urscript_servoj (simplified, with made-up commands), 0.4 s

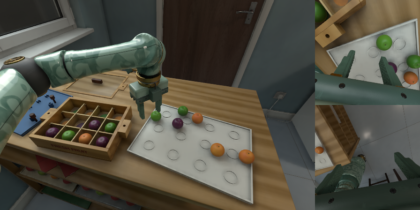R joints 136 52 -99 76 -131 143 148, 542 -384 303, 0 0 -100, 0 -100 0, 110. L joints 97 46 -79 102 127 -120 -25, 529 227 93, 0 0 -100, 86 -51 0, 53. Torso joints 215. Base. Head 26 41. Camera 198 37 456, 68 33 -66, 44 -90 0
right: servoj([2.3812, 0.9150, -1.7362, 1.3310, -2.2867, 2.5037, 2.5909])
right: rq_move(0)
left: servoj([1.6909, 0.8018, -1.3780, 1.7794, 2.2215, -2.0879, -0.4301])
left: rq_move(132)
set_torso([0.215])
set_base([0.000, 0.000, 0.0000])
set_head([0.4550, 0.7179])

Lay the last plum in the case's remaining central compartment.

left: servoj([1.6875, 0.5273, -1.3945, 1.5323, 2.1495, -2.0585, -0.4241])
set_base([0.000, 0.000, -0.0005])
